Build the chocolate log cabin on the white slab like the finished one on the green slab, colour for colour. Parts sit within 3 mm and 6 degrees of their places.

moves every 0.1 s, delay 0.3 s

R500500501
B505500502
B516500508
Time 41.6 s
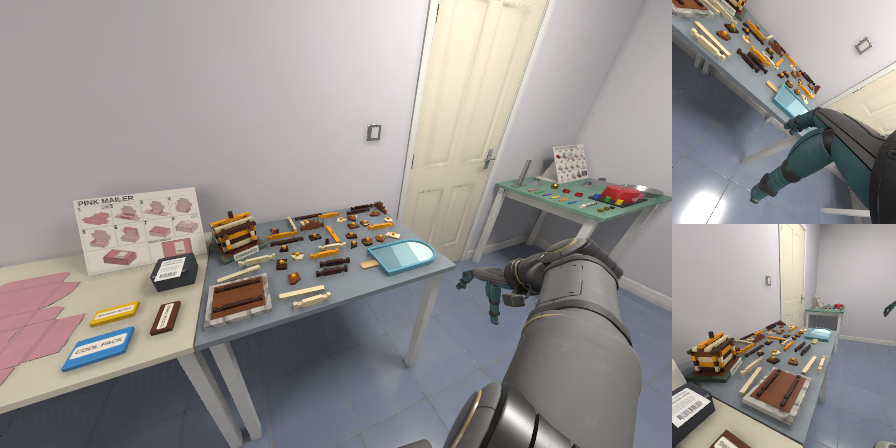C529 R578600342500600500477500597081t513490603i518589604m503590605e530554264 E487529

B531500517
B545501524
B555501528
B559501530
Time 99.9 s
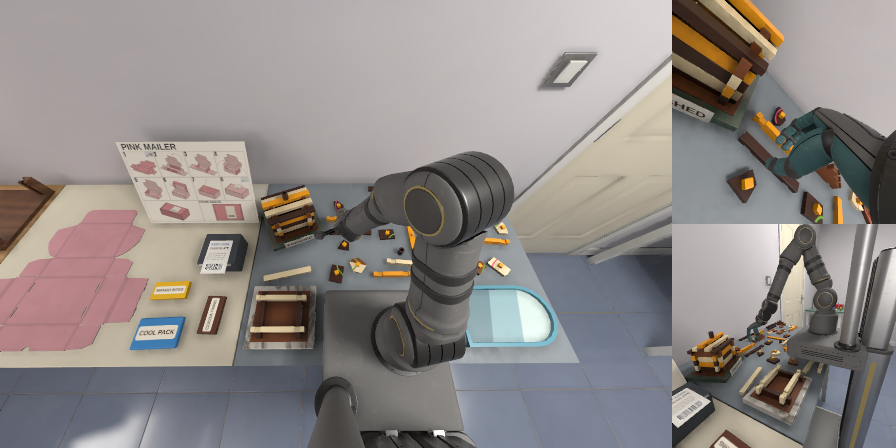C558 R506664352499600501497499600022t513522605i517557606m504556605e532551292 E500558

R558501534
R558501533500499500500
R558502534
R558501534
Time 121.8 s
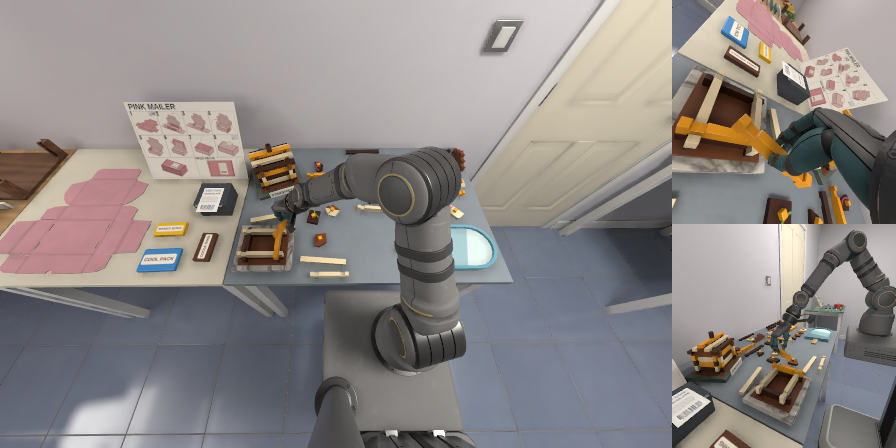C558 R456657352500600500413500550010t513527604i518549606m504550605e526558303 E500558

R450496484500478501500
R452502484500478501500
R456508485500480500500
R468519489500486500500
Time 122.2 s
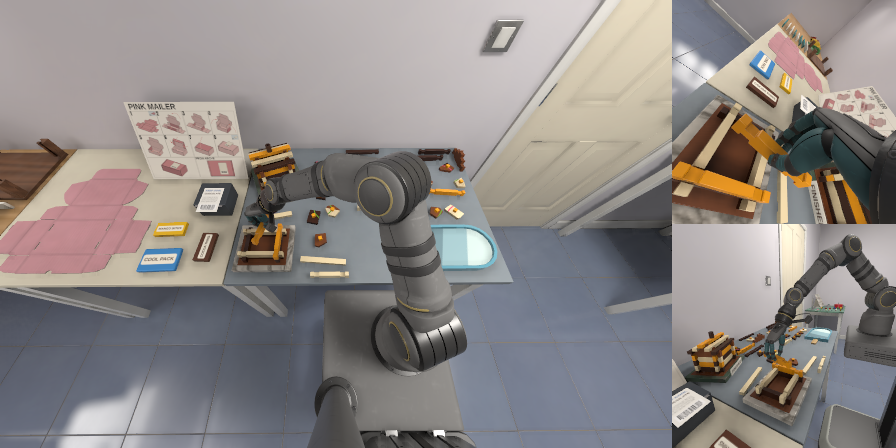C558 R437654346500600500403500524010t513527604i518549606m504550605e520563307 E500558

R481526494500492500500
R493525498
R498518500500499501500
R501510500
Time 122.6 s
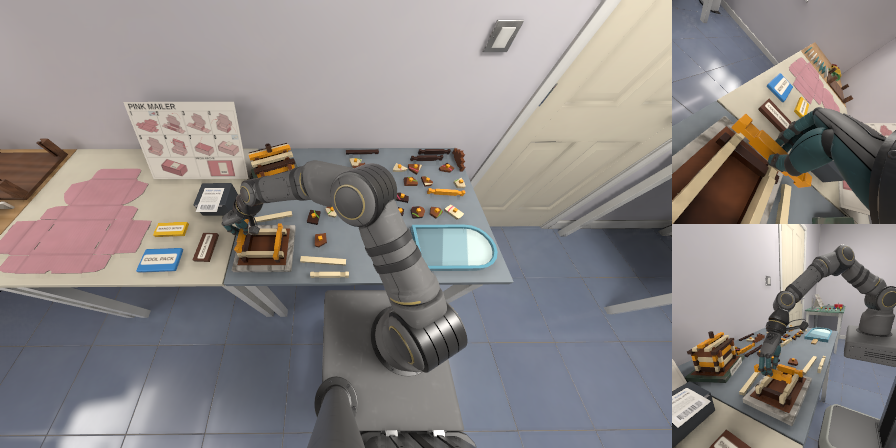C558 R423659341501600500400501502010t513527604i518549606m504550605e511573312 E500558

R501505500
R501502500
hold
hold
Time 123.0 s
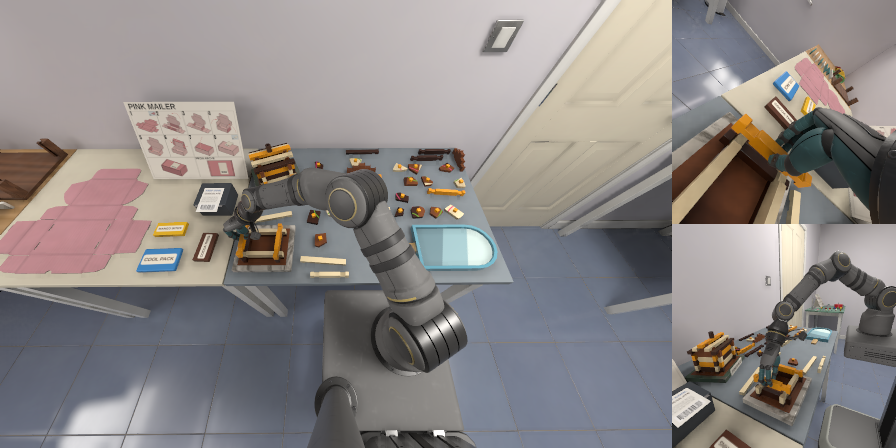C558 R421665341500600500400500500010t513527604i518549606m504550605e509579314 E500558

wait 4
R503501500500500501500
R504504501500501501500
R504507501
R502509500
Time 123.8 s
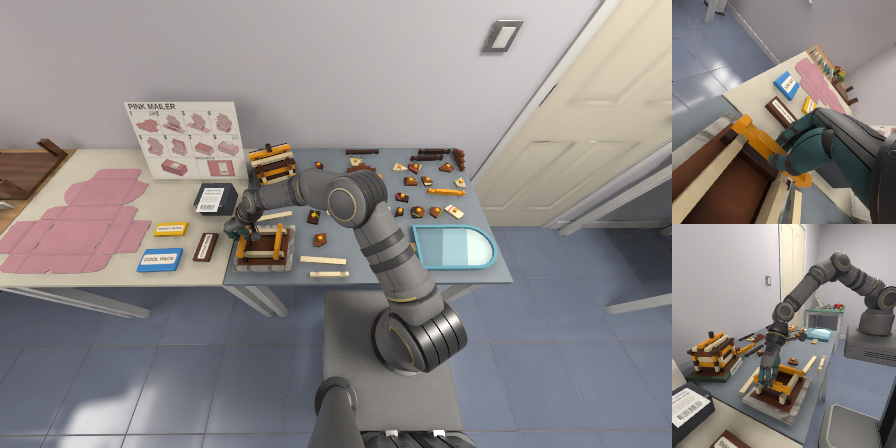C558 R421666341500600500400500500010t513527604i518549606m504550605e509579314 E500558

R501510500
R501509500
hold
R501502500500500501500t502508498i500493497m500497499
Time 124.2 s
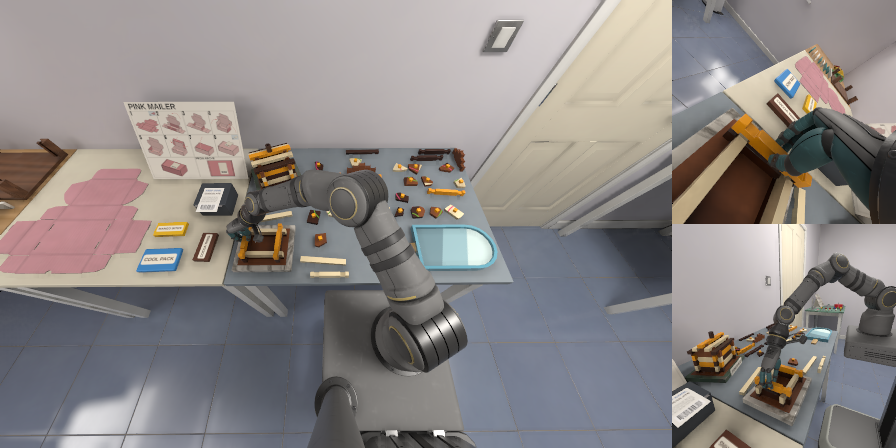C558 R422668341499600500400499501010t513527604i518549606m504550605e509580315 E500558

hold
hold
hold
hold
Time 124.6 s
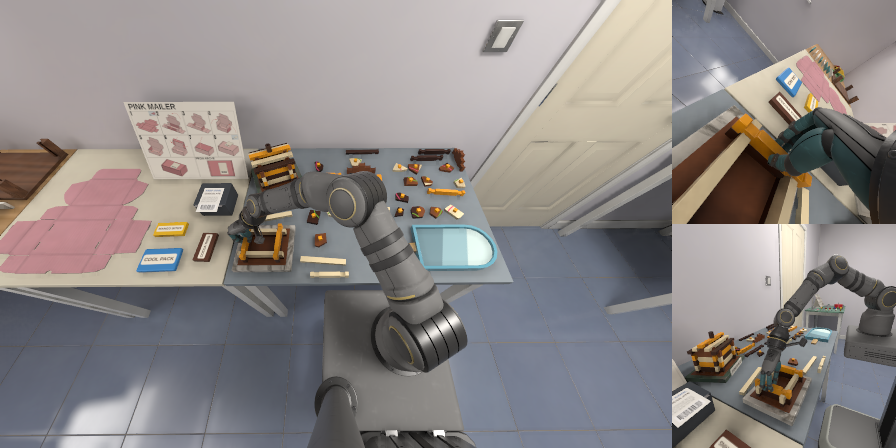C558 R422670341499600500400499501010t513527604i518549605m504550605e509581316 E500558

hold
Rt501504499i500497499m500499500
Rt500499500i500499500m500499500
Ri500501500m500501500
Rt500499500i500502500m500502500
Rt500498500i500502500m500503500
Rt500497500i500503500m500503500
Rt500496500i500505500m500504500
Rt500498500m500504500
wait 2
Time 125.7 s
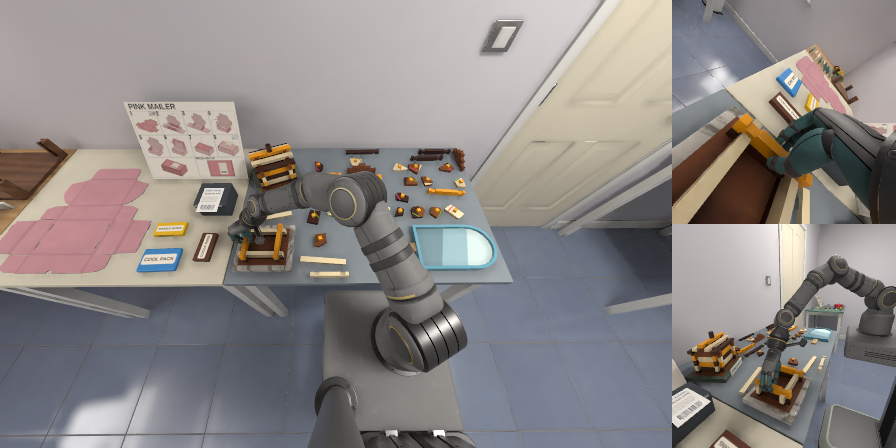C558 R422671341498600500400498501017t513523605i518552605m504553605e509581316 E500558

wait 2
R501495500
R501488500
R501480500
R501475500e500485491
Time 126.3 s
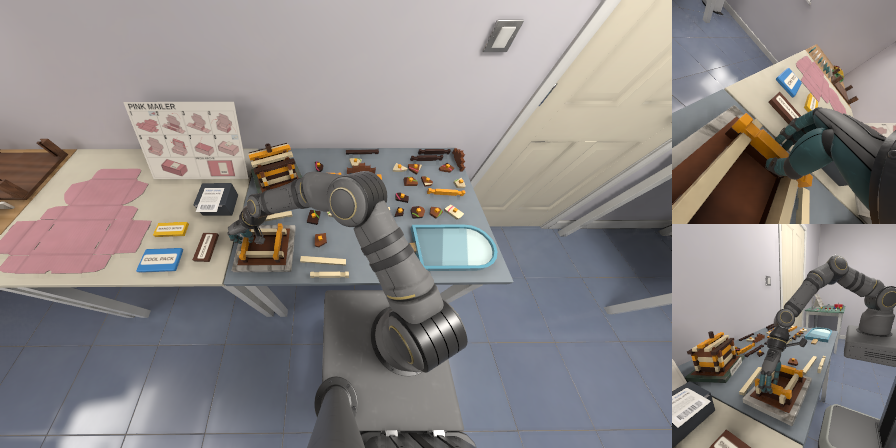C558 R422670341498600500400498501022t513522605i518556605m503557605e509581316 E500558

R500478500
R500486500
hold
hold
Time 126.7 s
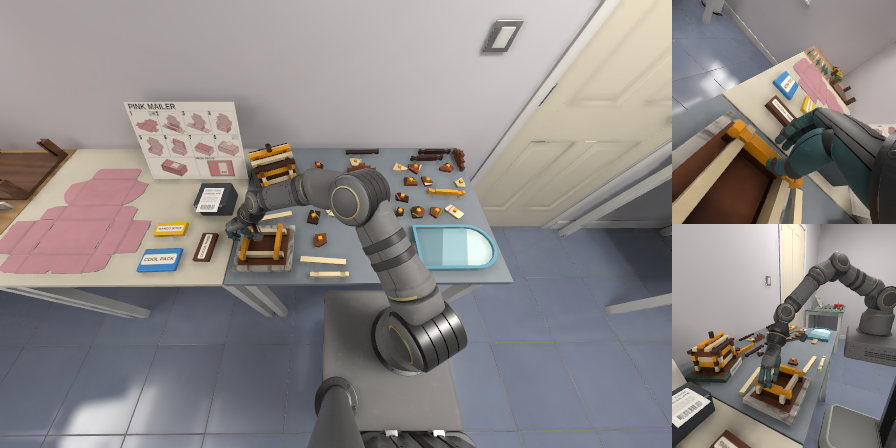C558 R422665341498600500400498501022t513522605i518556605m503557605e510578314 E500558

hold
hold
B503499500
B512495500
B525489500
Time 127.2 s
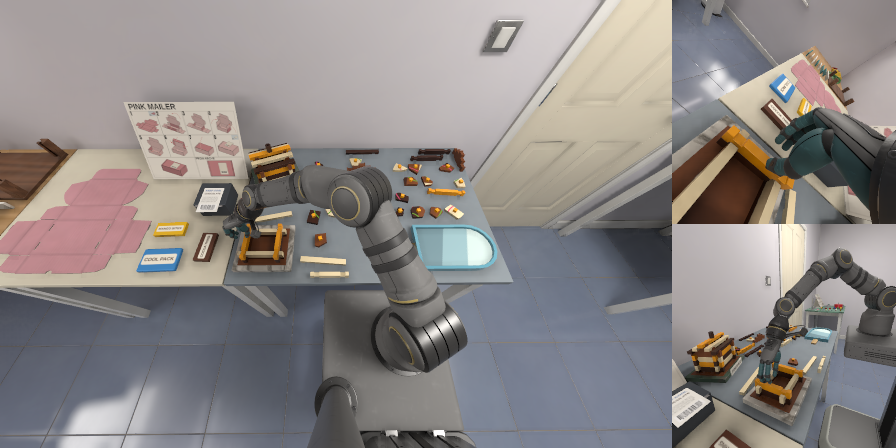C558 R422662341498600500400498501022t513522605i518556605m503557605e510576313 E500558

B538484500
B547480500
B554477500
B558475500
